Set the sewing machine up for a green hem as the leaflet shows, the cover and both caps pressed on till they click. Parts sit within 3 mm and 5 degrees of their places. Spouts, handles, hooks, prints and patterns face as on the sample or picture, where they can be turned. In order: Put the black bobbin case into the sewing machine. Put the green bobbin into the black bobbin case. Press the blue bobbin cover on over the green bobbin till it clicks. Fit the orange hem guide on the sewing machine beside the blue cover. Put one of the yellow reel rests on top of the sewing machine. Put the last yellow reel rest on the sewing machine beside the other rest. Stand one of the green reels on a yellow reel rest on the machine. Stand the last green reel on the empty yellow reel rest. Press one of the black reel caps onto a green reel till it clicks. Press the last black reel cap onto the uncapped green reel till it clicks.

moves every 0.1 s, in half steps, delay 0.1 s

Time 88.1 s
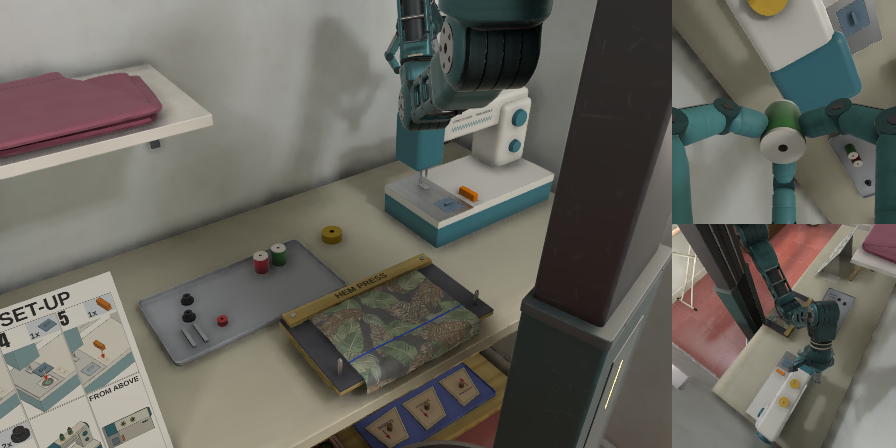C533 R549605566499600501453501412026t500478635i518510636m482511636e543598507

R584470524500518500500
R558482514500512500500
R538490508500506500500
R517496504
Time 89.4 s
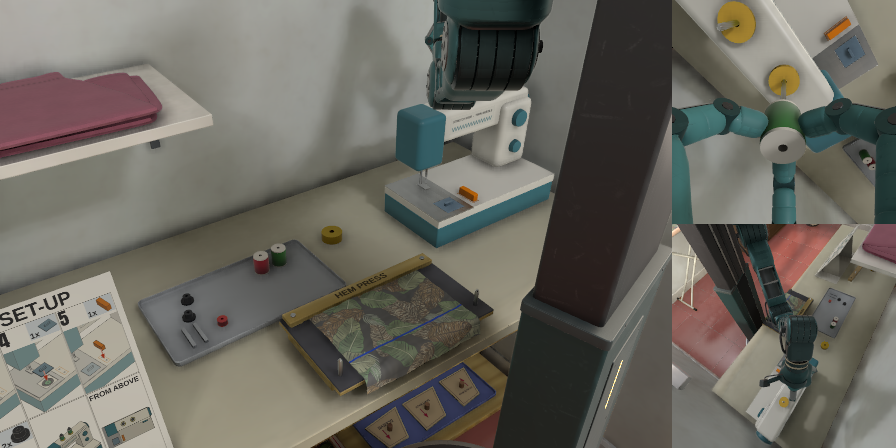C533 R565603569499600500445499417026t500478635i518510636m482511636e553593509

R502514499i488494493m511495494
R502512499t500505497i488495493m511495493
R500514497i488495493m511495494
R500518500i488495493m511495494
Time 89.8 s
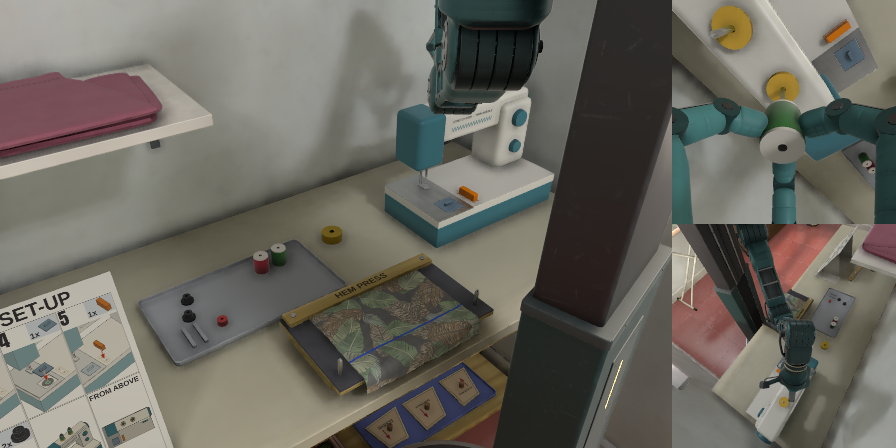C533 R566606569499600500445499417026t500478636i518510636m482511636e553595508

R500526500i488495493m511495493
R500536500i488495493m511495493
R499540498i488495493m511495493
R500536500i488495493m511495494
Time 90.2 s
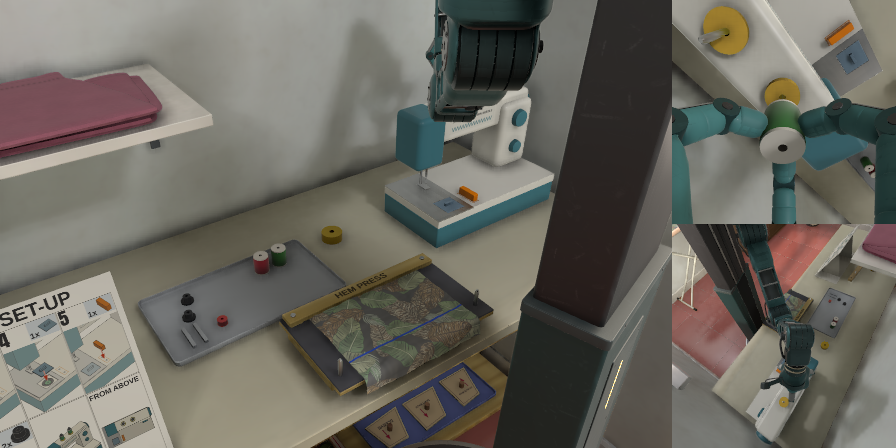C533 R566612569499600500445499417026t500478635i518510636m482511636e553600506

R500530500i488495493m511495494
R500522500i488495493m511495494
R499512498i488495493m511495494
Ri488495493m511495494
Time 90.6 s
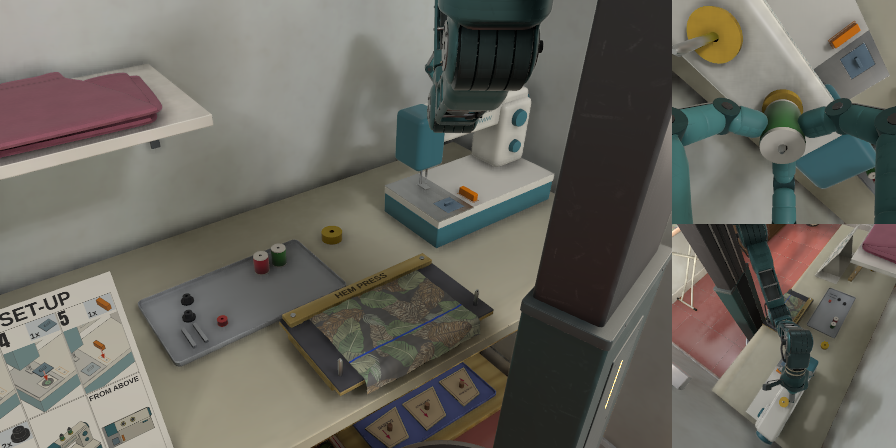C533 R566618569499600500445499417026t500478635i518510636m482510636e553602504

Ri488495493m511495494
Ri488495493m511495494
Ri488495493m511495494
Rt500504498i491496495m509496496
R500502500t500501500i497498499m503499499
R500504500t500499500i501500500m499500500
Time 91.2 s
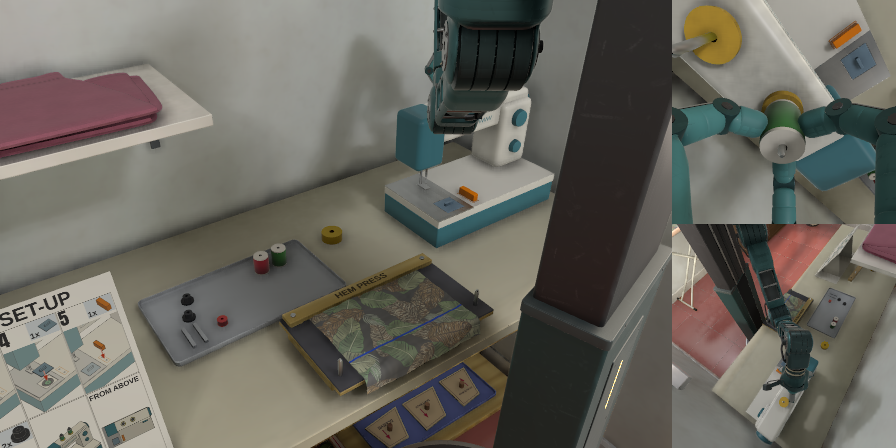C533 R566618569499600500445499417027t500477636i518510637m482511637e553602504

Rt500499500
Rt500498499i501501499m499501499
Rt500498500i502501500m498501500
R500500500t500494501i506504500m494503500
R499488498t500491504i511506503m489506503
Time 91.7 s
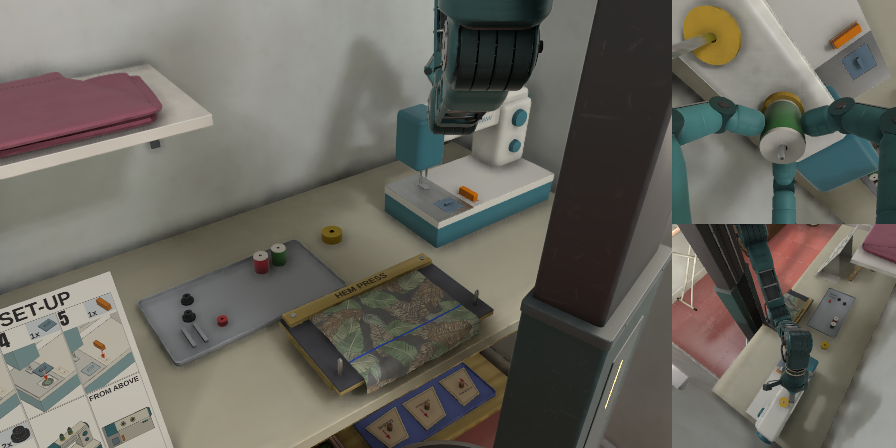C533 R566618569499600500445499417032t500475636i520512636m479512636e553603504

R496470498t500492503i509505504m491505504
R484450500
R470440499
R444456495
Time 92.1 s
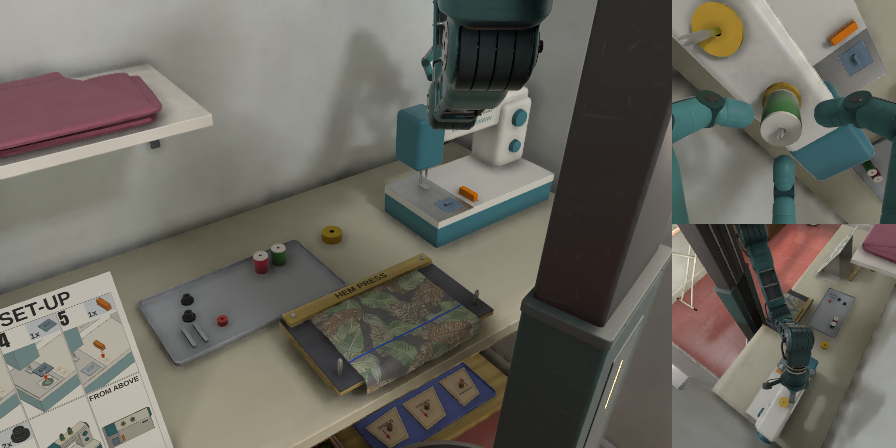C533 R564611569499600500445500417053t500466639i530517640m470517640e551598507

R418480492
R402508485
R395526480500502500500
R400542473
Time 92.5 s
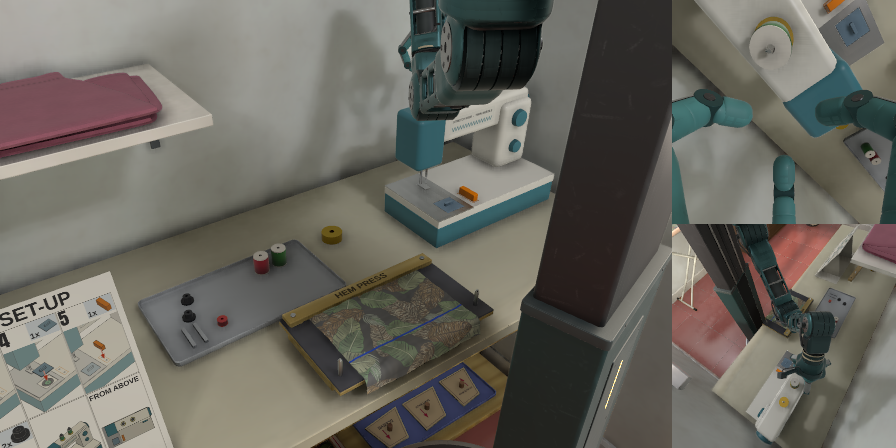C533 R546609566499600500445500417053t500465639i530517640m470517640e540599506

R405546467
R409550459
R412552456500500500500
R417556452
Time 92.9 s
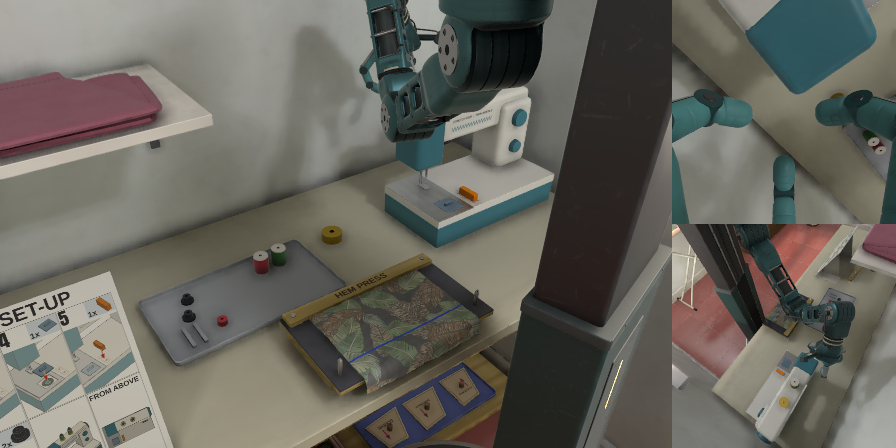C533 R526619559500600500444500417053t500465639i530517640m470517640e528607497

R420558447500502500500
R425560443
R426562442
R429564442500502500500
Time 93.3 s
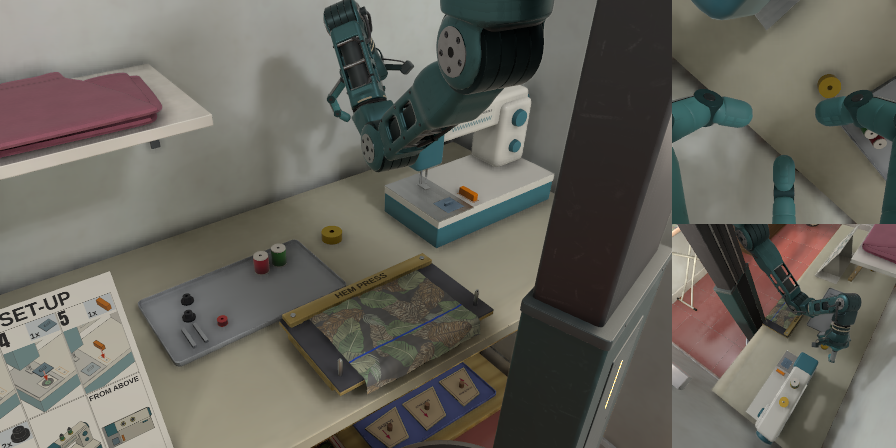C533 R509631548500600500443500418053t500465639i530517640m470517640e521616485

R430562441
R432562437
R434562435498502501500
R434562433498504501500
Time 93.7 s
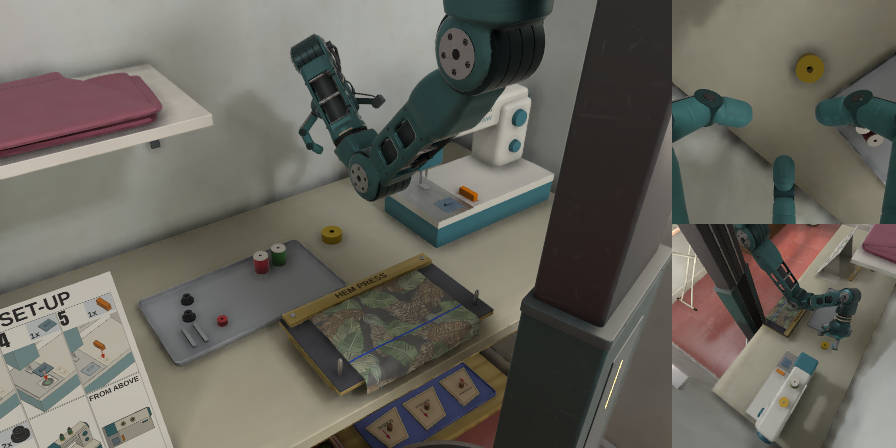C533 R495644535500600501442501418053t500465639i530517640m470517640e517622474

R436560431
R436558428500504500500
R436558428
R437558427498504501500
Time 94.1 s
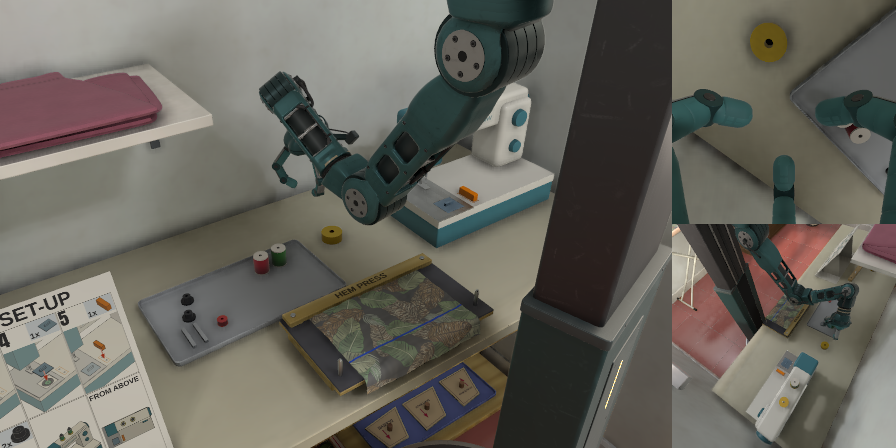C533 R481657520500600501440501420053t500465639i530517640m470517640e514626463

R443560431
R450564440500502500500
R461562452500502500500
R476550471
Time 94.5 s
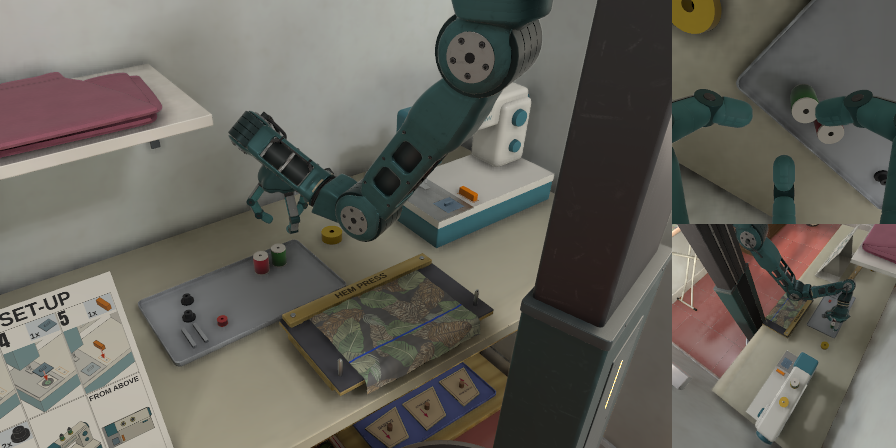C533 R469670506500600501438501421053t500465639i530517640m470517640e512627456

R490536488
R497518497
hold
R500500500
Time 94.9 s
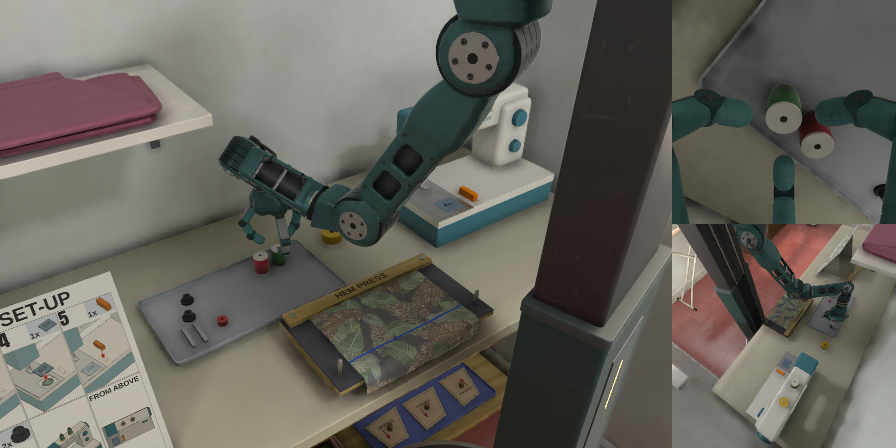C533 R467677503500600500438500422053t500465639i530517640m470517640e512628455

hold
R500502500t500503498i498499496m502499496
R501512502t500507498i496498496m504498496
R503524500i496498497m504498497
R503532500497500500500t500502499i496498499m504498499
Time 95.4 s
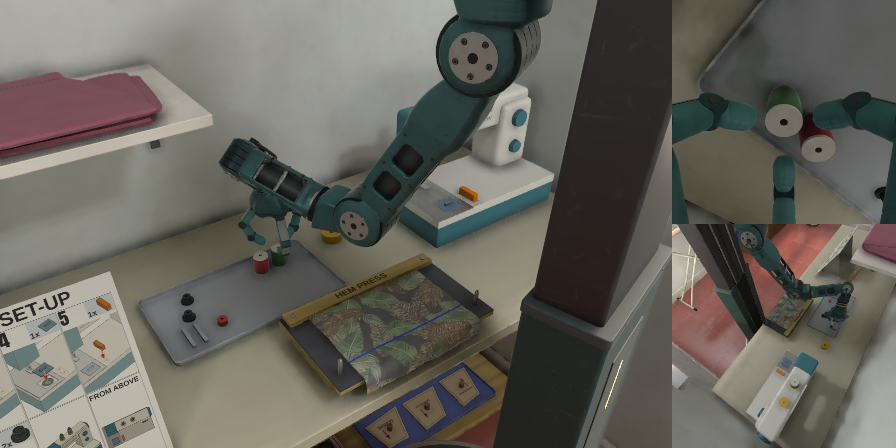C533 R467679503500600500438500422045t500471637i527516637m473516637e513628455

R500534500i495497500m505497500
R500524500500500500500
R500514500t500501500i495497500m504497500
Rt500506500i495497500m505497500
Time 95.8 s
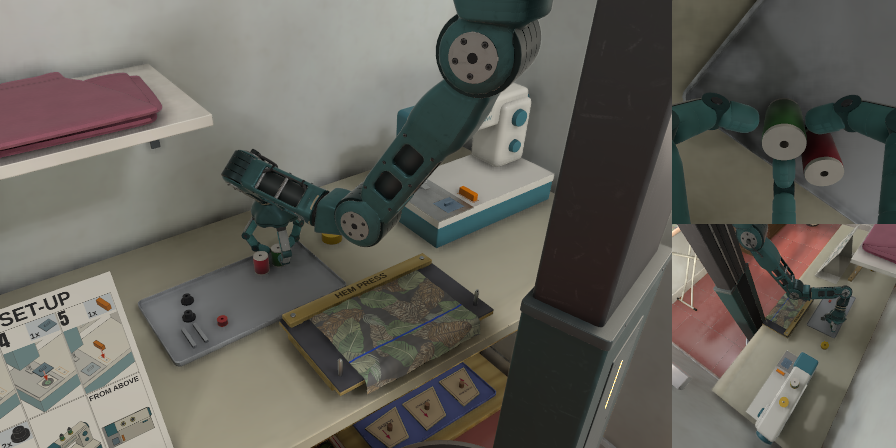C533 R467685503500600499438500422037t500471636i522513637m478513637e513628455

Rt500505500i495497500
Rt500504500i495497500m505497500
Rt500503500i500500499m500500499
Rt500501500
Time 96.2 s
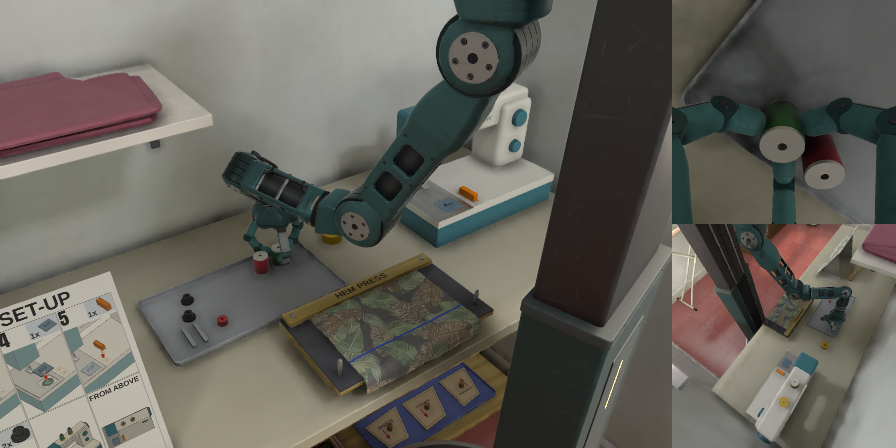C533 R467685503500600500438500422029t500476637i519511638m481511637e513628455

Rt500502499i495497497m505497497
Rt500504497i490494495m510494495
Rt500506496i487493493m512493493
R500498500t500506496
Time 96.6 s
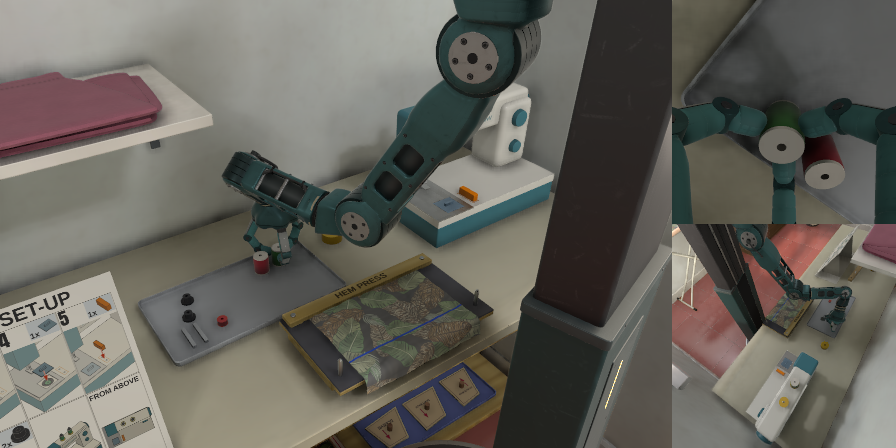C533 R467685503500600500438500422027t500477636i518510636m482511636e513628455

R500486500
R501470502
R509446514500502500500
R519428529500504500500
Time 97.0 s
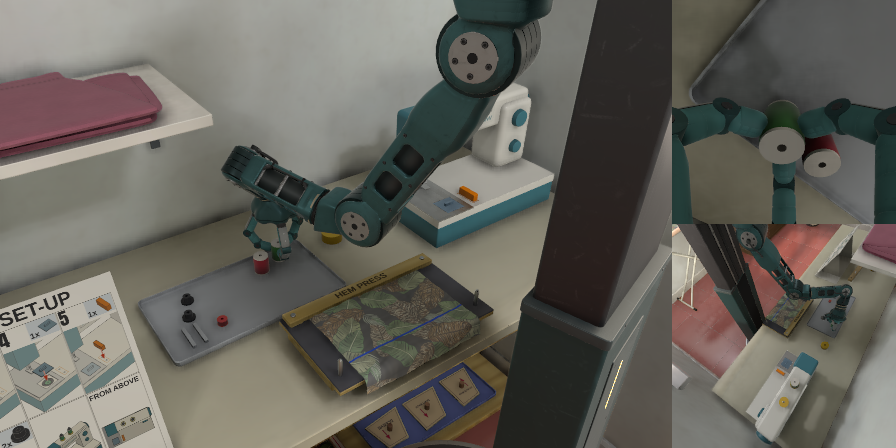C533 R468678504500600500438500422026t500477635i518510636m482511636e513628456

R532424549500506500500
R545428567500508500500
R552436579500510500500
R557444582500510497500
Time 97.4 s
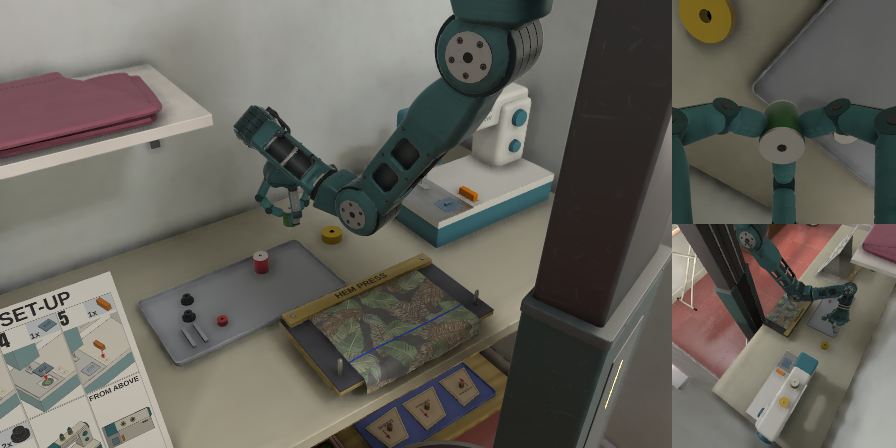C533 R477663517500600500433499426026t500477635i518510636m482511636e513625464

R559448584500510497500
R559450584502512499500
R560450583502512499500
R562448581502514499500
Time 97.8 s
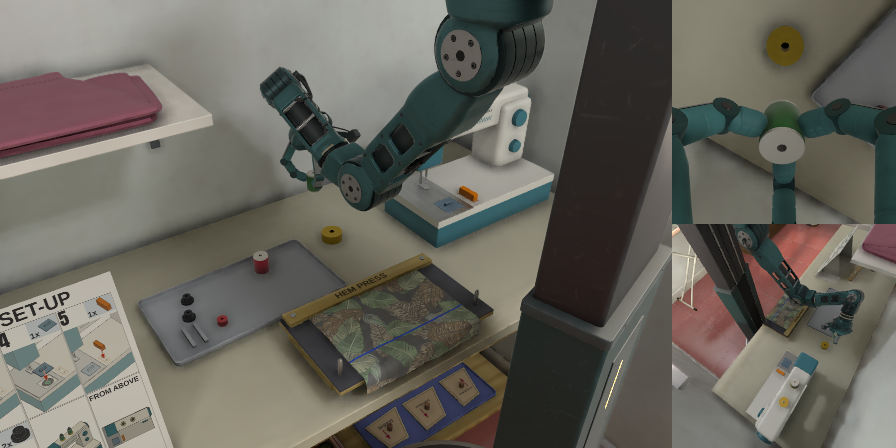C533 R489652535501600500427500431026t500477635i518510636m482511636e514620475

R562446578502514499500
R565444576502514499500
R567442572500514500500
R567440569500516500500
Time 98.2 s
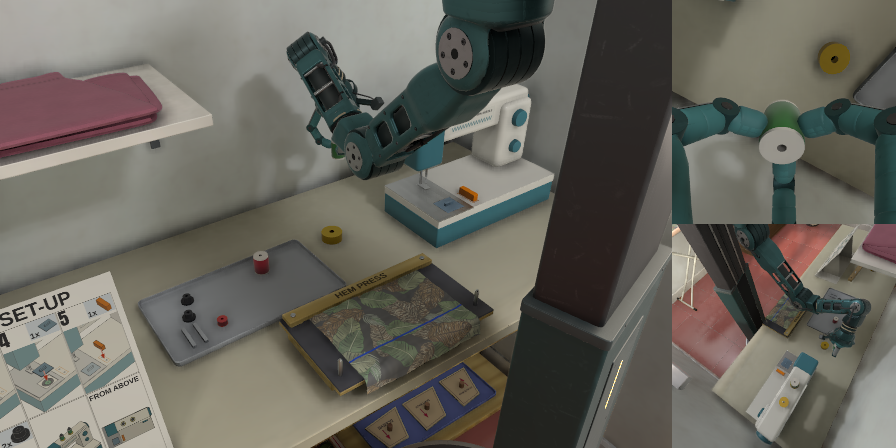C533 R503641551501600500420501439026t500477635i518510636m482511636e518611489

R570438566500516497500
R575438563500516497500
R577440556502516499500
R582440552502516499500
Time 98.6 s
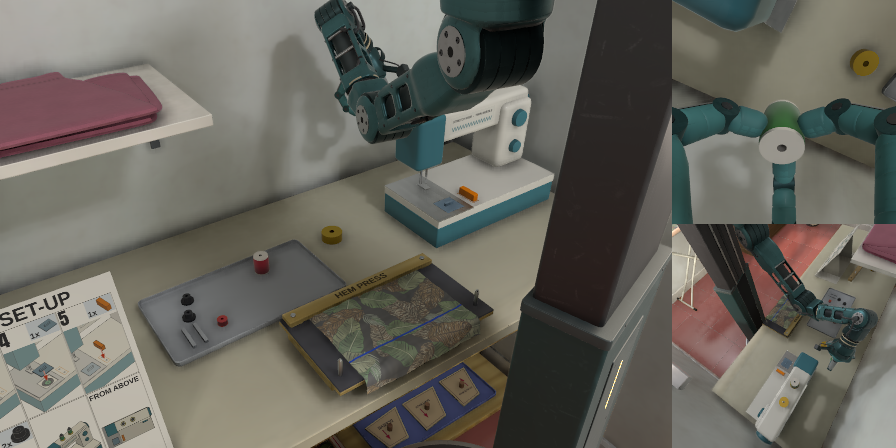C533 R519628565502600499414501449026t500477635i518510636m482511636e523600501

R587440545502516499500
R591442541502516499500
R595446536502516499500
R596450532502516499500
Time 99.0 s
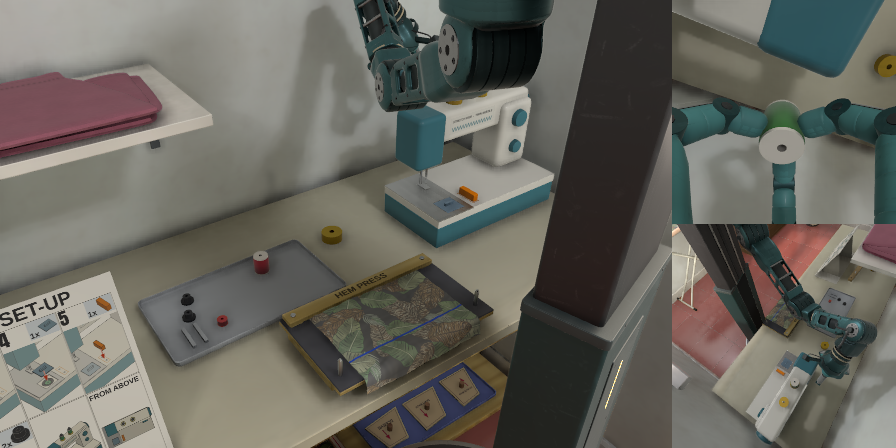C533 R538616574502600500408502460026t500477635i518510636m482511636e532590510

R600454527500514500500
R603456524500514500500
R605460520502512499500
R606462519502512499500
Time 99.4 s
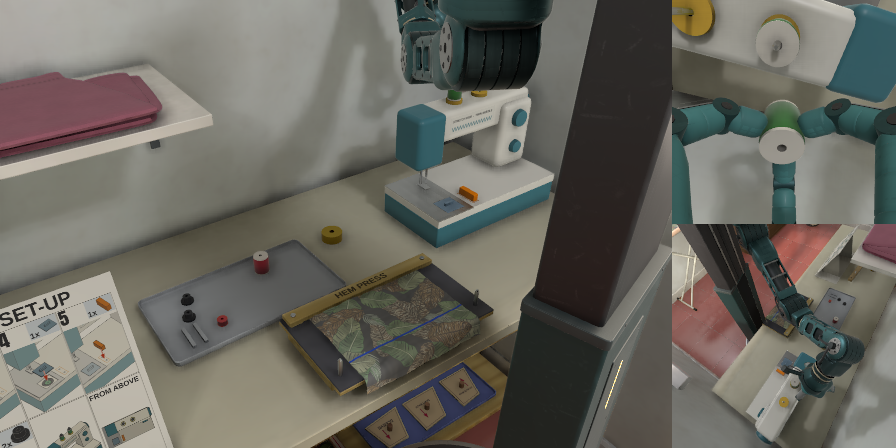C533 R560606579502600500405502469026t500477635i518510636m482511636e544580515

R599468517502510499500
R587474514502508499500
R563484510500506500500
R541492505500504500500
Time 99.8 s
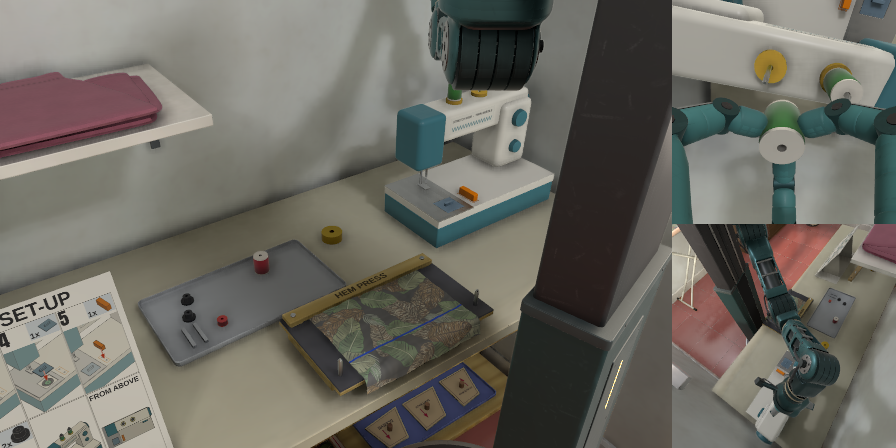C533 R578601582502600500403502475026t500477635i518510636m482511636e555570518

R518498503
hold
hold
hold
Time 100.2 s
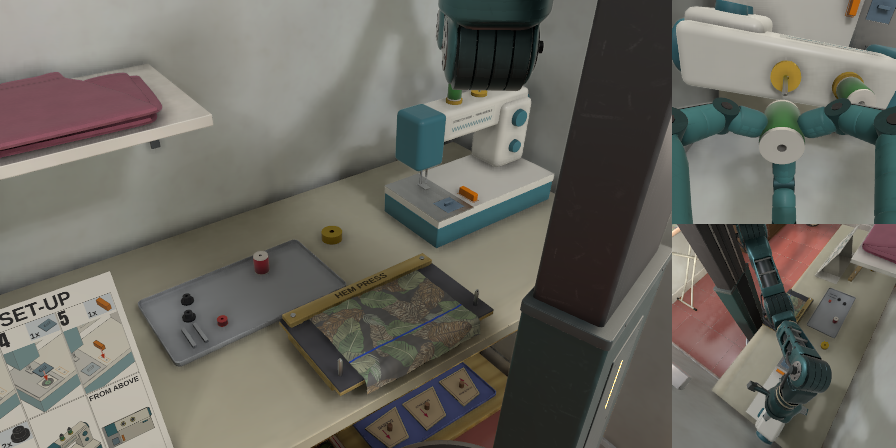C533 R580601582502600500403502476026t500477635i518510636m482511636e556569518

R505504493
R508508488501500502500
R508514488
R505516491500500503500
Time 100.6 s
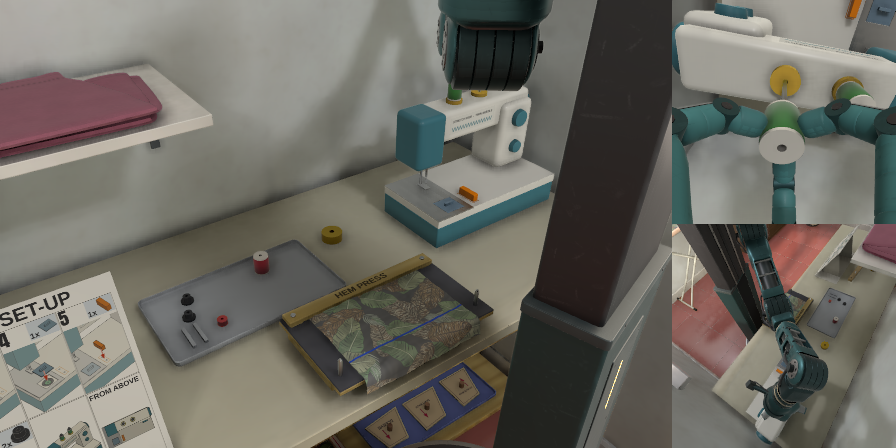C533 R582602581502600500403502476026t500477635i518510636m482511636e557573517

R503516495498500501500
R500514497
R499514498
R498514501
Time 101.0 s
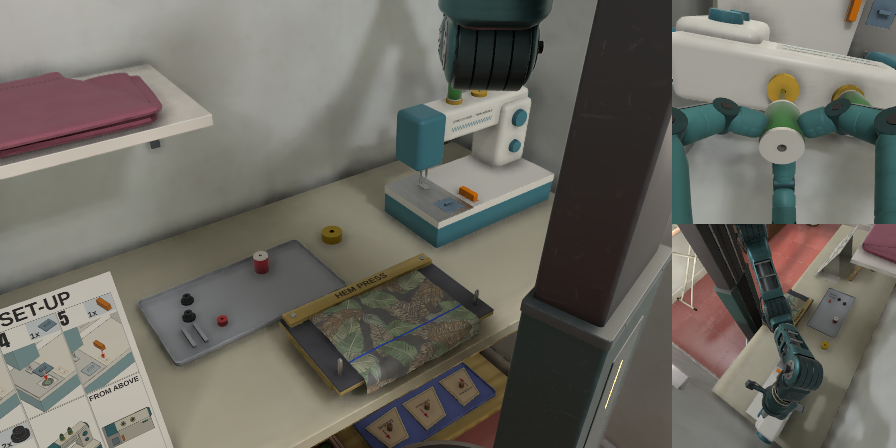C533 R582606580501600500403501476026t500477635i518510636m482511636e557575516

R500518500
R500526500
R500534500
R500538500
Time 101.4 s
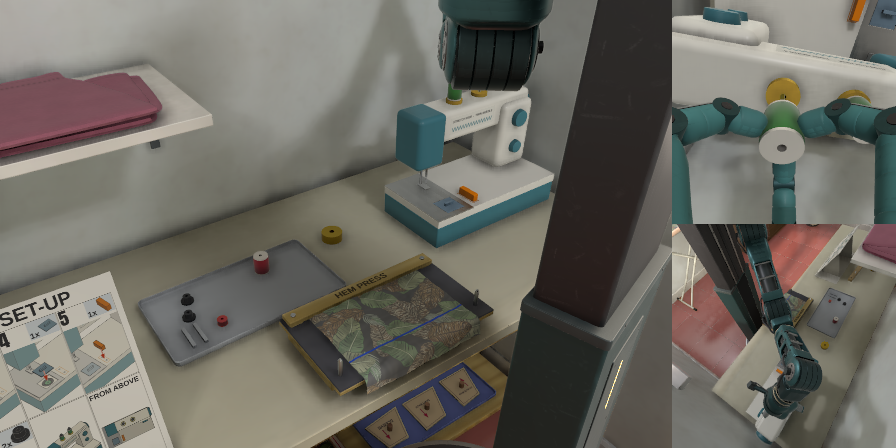C533 R582611580501600500403501476026t500477635i518510636m482511636e557578515

R500536500
R499532498
R500522500
R500512500
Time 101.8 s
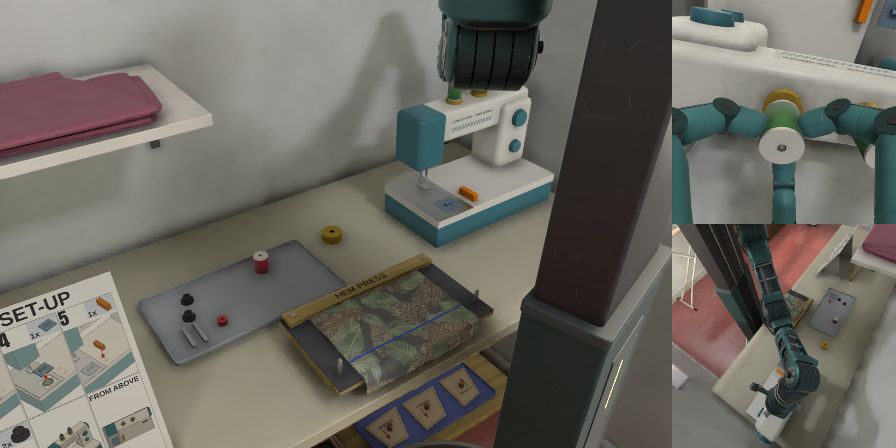C533 R582618580501600500403501476026t500477635i518510636m482511636e557582514

hold
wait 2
R500502500t500503498i494497497m506497497
Rt500499500i499500500m501500500
R499502498i501500500m499500500
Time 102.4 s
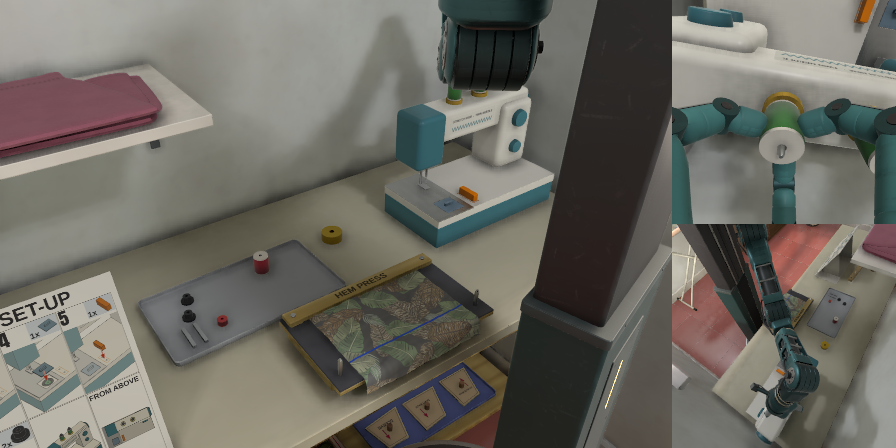C533 R582618580501600500403501476027t500477636i518510636m481511636e557582514

R499502498t500499500i501501500m499501500
Rt500498500i502501500m498501500
R500500500t500497500i502501500m498501500
R498488501t500495500i506504500m495503500
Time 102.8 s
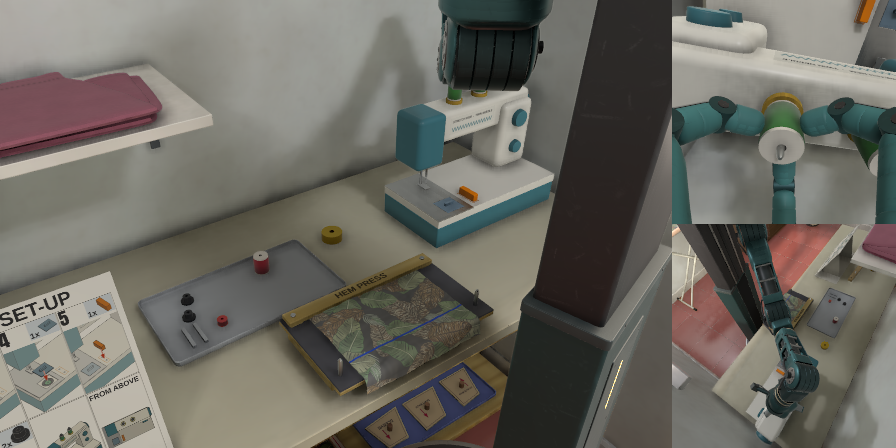C533 R582619580501600500403501476032t500474636i520512637m479512637e557583514

R496470501t500497501i505503500m496502500
R485446497500496500500
R465434492500490500500
R435446487502484499500
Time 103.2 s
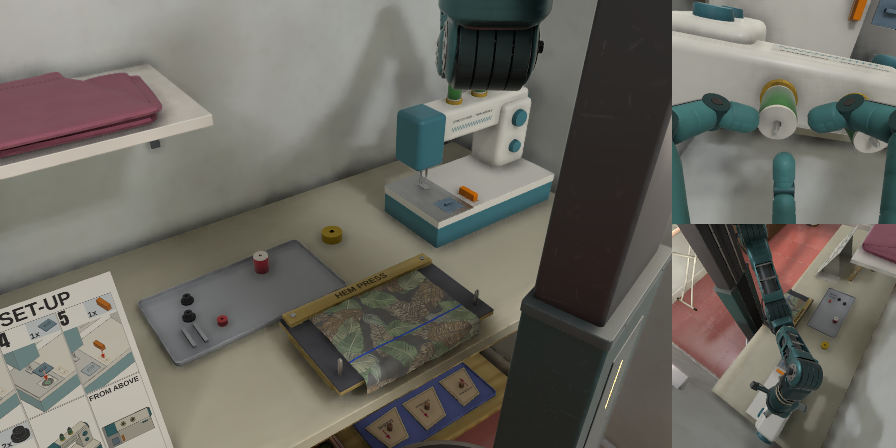C533 R579609579501600500404501473041t500471637i525514637m475514637e555579515

R405470482500482497500
R384502476499480498500
R376524472499476498500
R375540465499474498500
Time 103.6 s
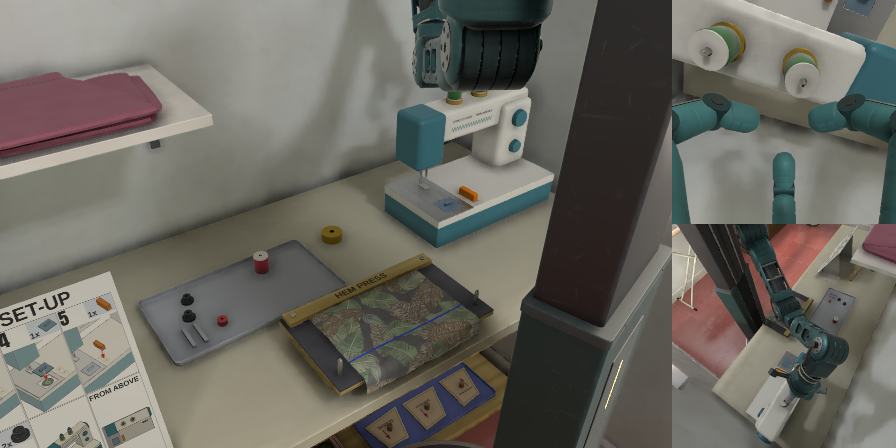C533 R556607575503600501409503459041t500471637i525514637m475514637e542587512

R380548461500474500500
R383554456500472500500
R389556454500472500500
R394560447500472500500
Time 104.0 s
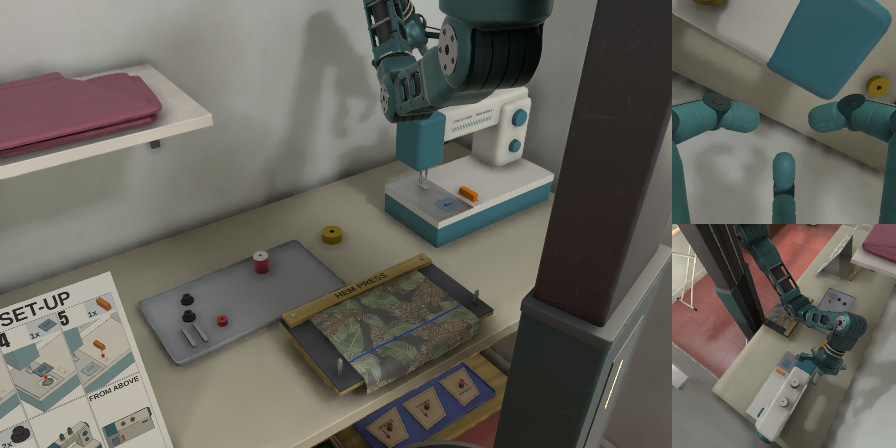C533 R531618566503600502419504441041t500471637i525514637m475514637e529600503

R398562442498472501500
R401566436498472501500
R405568435498472501500
R410570432498472501500
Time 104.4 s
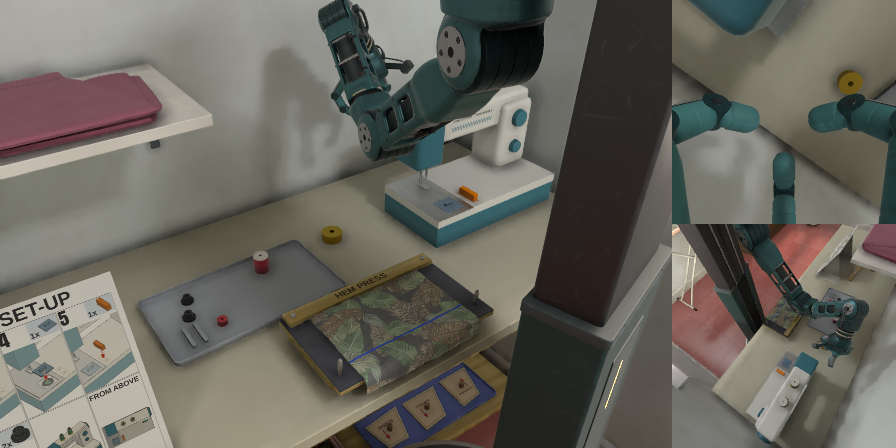C533 R510632553503600502433503426041t500471637i525514637m475514637e521612490

R412570428498472501500
R415572425498474501500
R418572425498474501500
R418570422497474503500
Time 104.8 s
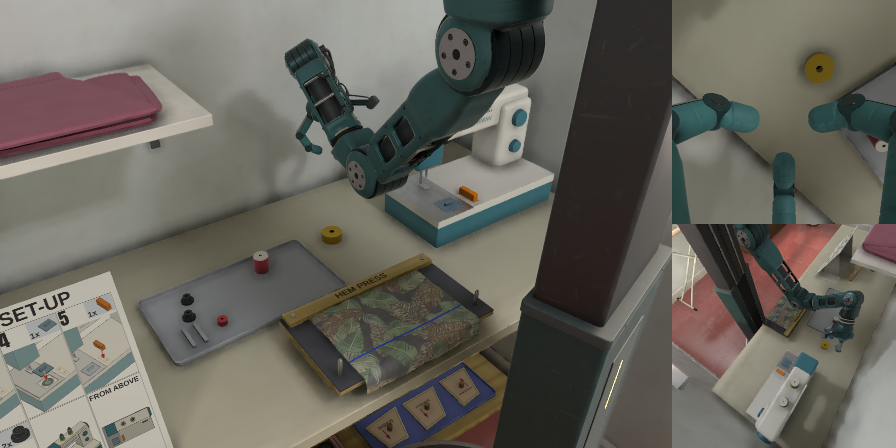C533 R492647537502600502449503414041t500471637i525514637m475514637e517621475

R418570422498474504500
R417568421500476503500
R417566418498476501500
R416562417498476501500
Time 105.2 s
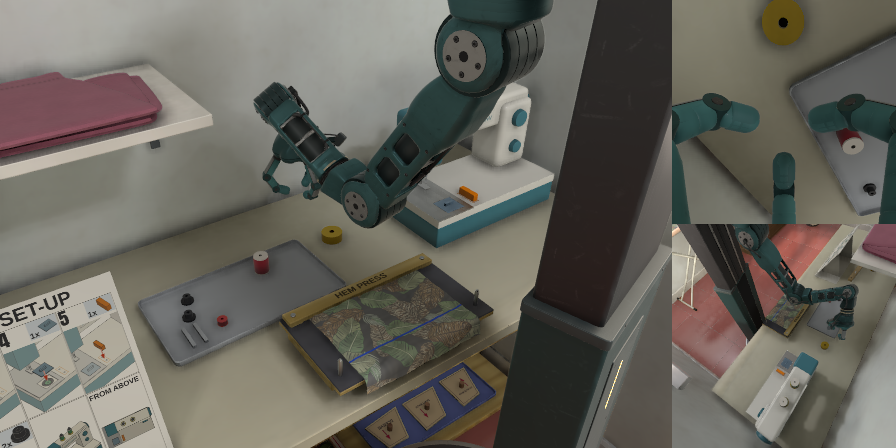C533 R474662521501600501466501406041t500471637i525514637m475514637e515626463

R413558416500476503500
R412550415500478503500
R409542412498478501500
R406536411498478501500
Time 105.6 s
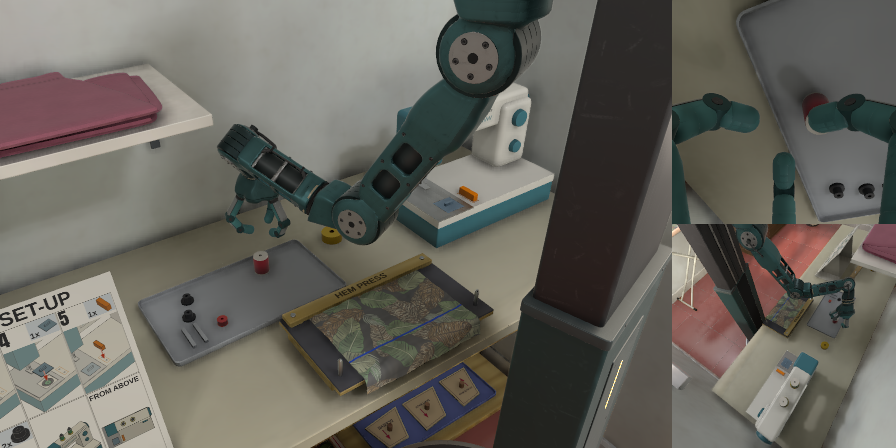C533 R455673502500600501482501402041t500471637i525514637m475514637e509627454

R406532411498480501500
R406528411498482501500
R406524411498482501500
R417520421500484500500
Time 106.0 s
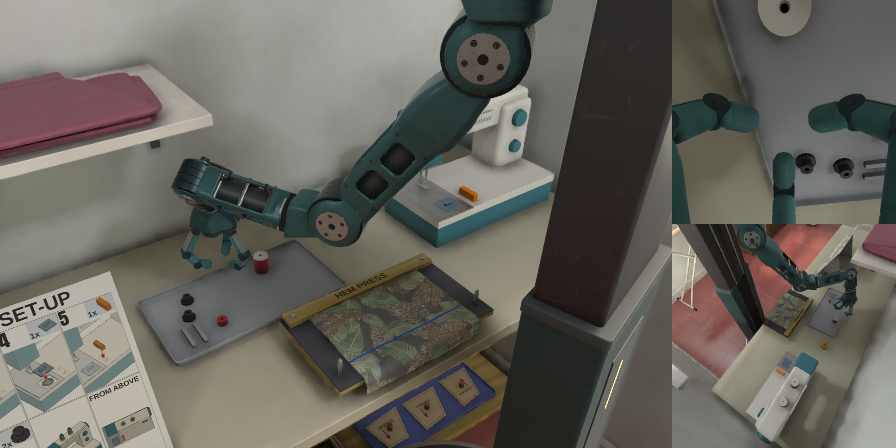C533 R435679483500600500496500400041t500471637i525514637m475514637e498621448

R431518435500488500500
R453518456
R473516473500496503500
R488510489
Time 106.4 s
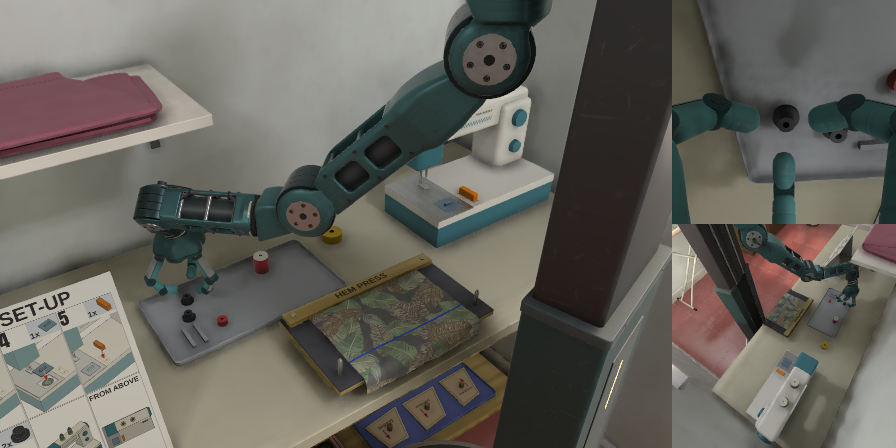C533 R425683473501600501502501400041t500471637i525514637m475514637e489614444

hold
hold
hold
R501508502499500498500t500505500i497498500m503499500
R501518502t500507500i495497500m504497500
